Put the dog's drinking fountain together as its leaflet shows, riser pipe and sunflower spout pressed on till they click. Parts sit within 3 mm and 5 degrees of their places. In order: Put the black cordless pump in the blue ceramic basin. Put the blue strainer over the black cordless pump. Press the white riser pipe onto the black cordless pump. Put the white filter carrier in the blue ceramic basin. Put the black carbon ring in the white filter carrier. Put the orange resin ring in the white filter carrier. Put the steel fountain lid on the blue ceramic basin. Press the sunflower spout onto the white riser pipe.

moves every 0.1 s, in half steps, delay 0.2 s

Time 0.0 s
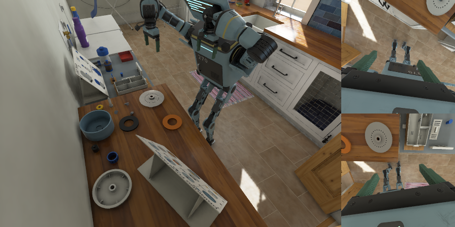C547 R469639527500600501437500578110e471601602 L552633495500600500436500577110e603597440

hold
B502501503
B508505510
B516510519
B524515529
B531520538
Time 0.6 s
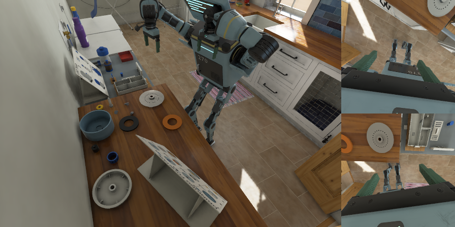C547 R469639523500600500436500576110e470601599 L553632493500600500435500576110e604596439

B537525546
B542529554
B546532560
B550535564
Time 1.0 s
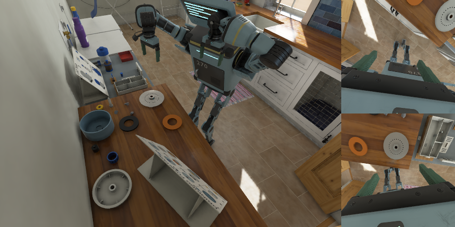C547 R470639491500600500426500568110e462601571 L556633471500600500426500567110e613597426

B553537567
B555538570
B555539571
B554539571
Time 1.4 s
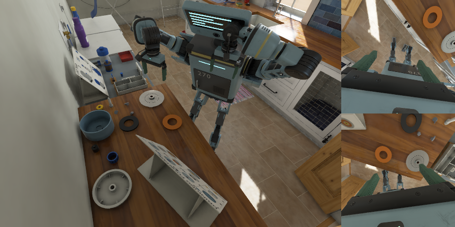C547 R480639441500600501414500552110e456601520 L569633439500600500414500551110e632597408

B553538569
B551536566
B548533561
B543530555
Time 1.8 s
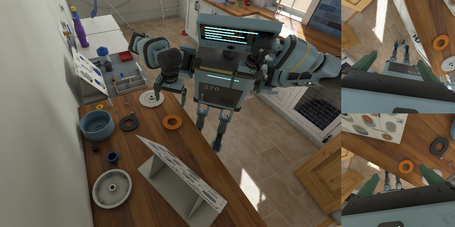C547 R502639391500600501405500532110e462601463 L589633409500600500405500531110e658597392

B538526548
B532521541
B526516533
B519512523
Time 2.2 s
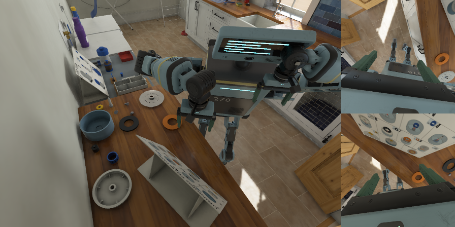C547 R526639358500600501401499516110e475601419 L608633389500600500401500515110e680597383

B511507513
hold
hold
hold
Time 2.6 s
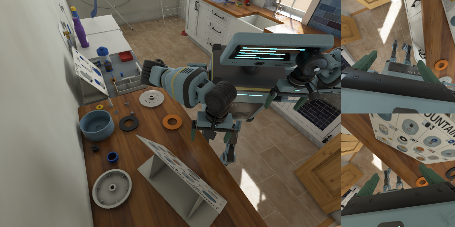C547 R536639346499600501400499510110e483601401 L617633382500600500400500509110e691597380

hold
hold
hold
hold
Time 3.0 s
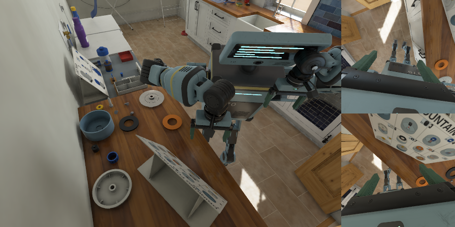C547 R535639347500600500401500510110e483601401 L616633383500600500400500509110e690596381

hold
R474500502500508500460
R444500502498516502460
R417500502498524502463
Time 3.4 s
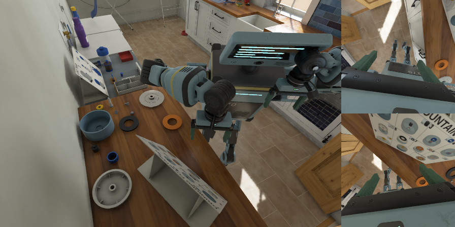C547 R535639347500600500401500511110e483601401 L616633383500600500400500509110e691597381

R404500504498528502500e457514538
R396500505497530505500e458514542
R394500505497530505500e459518542
R393502503499530504500e465520537
